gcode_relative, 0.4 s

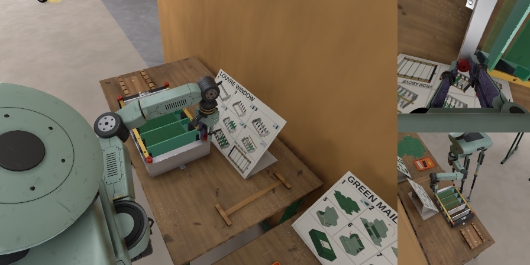R 642 303 116, 0 0 -100, -33 95 0, 24. Base. Camera 283 -302 871, 32 61 -72, 88 -47 0

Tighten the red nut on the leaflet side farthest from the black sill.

G91 G1 X0.1 Y0.2 Z-0.4 A-0.1 B-0.1 C10.7 S35.2
